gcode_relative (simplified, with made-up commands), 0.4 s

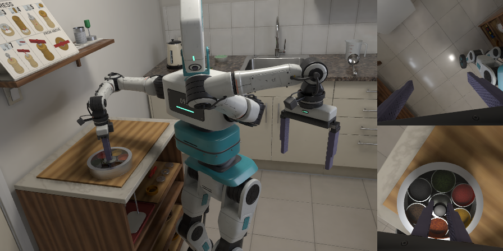R 352 -325 73, 1 0 -100, -52 -85 0, 30. L 137 507 287, 0 0 -100, 0 -100 0, 128. Base. Camera 909 886 811, -59 -68 -44, -72 69 -9

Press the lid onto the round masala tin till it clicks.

T1 G91 G1 X-0.6 Y0.2 Z-6.1 A0.0 B0.0 C0.0 S0.3
